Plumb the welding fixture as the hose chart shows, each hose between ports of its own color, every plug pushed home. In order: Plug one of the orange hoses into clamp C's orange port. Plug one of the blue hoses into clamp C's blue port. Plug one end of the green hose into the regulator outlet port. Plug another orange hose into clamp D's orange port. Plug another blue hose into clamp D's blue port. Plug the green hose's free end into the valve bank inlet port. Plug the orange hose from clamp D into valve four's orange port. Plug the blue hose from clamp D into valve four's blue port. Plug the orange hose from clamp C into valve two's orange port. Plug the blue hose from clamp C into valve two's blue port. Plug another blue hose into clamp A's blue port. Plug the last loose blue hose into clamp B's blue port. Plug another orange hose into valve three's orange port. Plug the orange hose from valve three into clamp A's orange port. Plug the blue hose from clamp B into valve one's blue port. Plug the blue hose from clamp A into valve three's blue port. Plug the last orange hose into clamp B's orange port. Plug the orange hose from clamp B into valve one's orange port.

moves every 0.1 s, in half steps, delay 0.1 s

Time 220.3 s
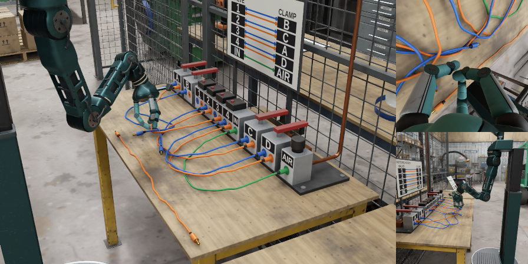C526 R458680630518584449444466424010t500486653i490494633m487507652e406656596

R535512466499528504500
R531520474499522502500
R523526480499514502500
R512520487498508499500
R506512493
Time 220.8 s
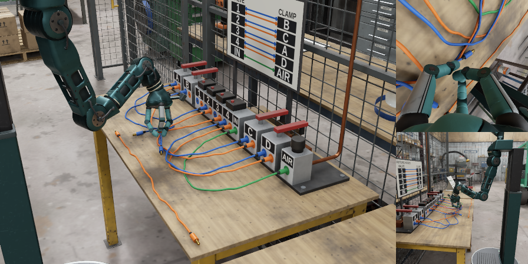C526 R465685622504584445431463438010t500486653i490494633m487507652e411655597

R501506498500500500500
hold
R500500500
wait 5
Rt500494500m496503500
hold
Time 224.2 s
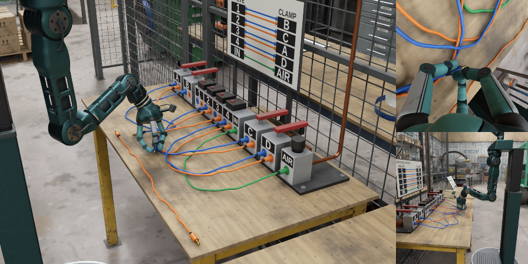C526 R462692609520584449432474431016t500483652i490494633m483510653e396659579

R493508525i501501501
R493508523
R494510521m501499500
R494516515m502499499
R493522508
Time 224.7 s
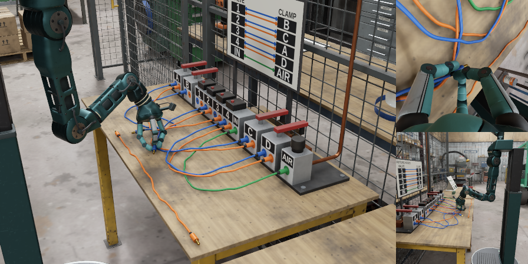C526 R461693613519583448432474432014t500485650i491495634m482510653e398659582

Ri499500500m503498499
R493520504t500489504m504498498
Rt500485505
Rt500480507i498499501m505497498
Rt500476508i499499502
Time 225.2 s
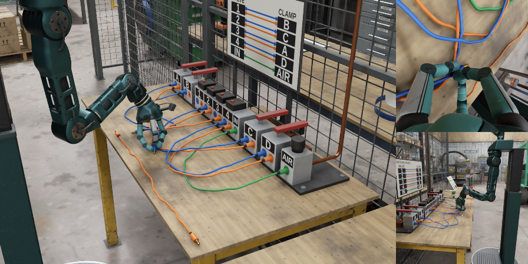C526 R461693613520584449432475432014t500486650i490494633m483510652e398659582

Rt500488505
Rt500508502i501500503m512493498
Rt500522491i502501502m519489488
Rt500524489i503502501
Rt500527483i503502500
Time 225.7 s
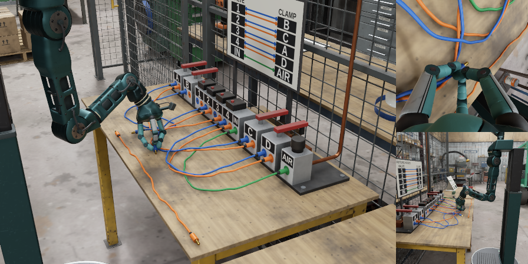C526 R461693614520584449432475431009t500490651i490494635m485509653e398659582

Ri503502500
Ri501501501
Ri500500501
hold
hold
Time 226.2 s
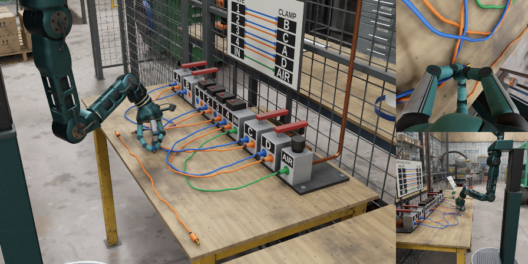C526 R461694614519584449432473431007t500494649i491495633m483510652e398659582

hold
hold
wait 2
R494512498
R494502492501500502500
R492492485501496502500
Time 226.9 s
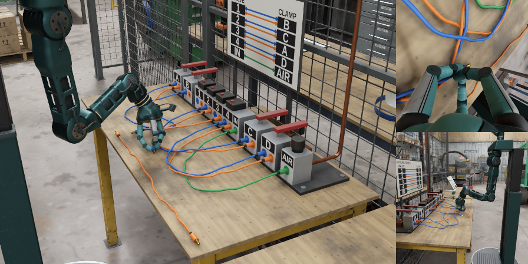C526 R461694614519584449433473431007t500494649i491495632m483510652e398659582

R492490471499492502500
R492492462500490500500i500500501
R492500462500490500500
R493508467498492499500
R496510478498494499500
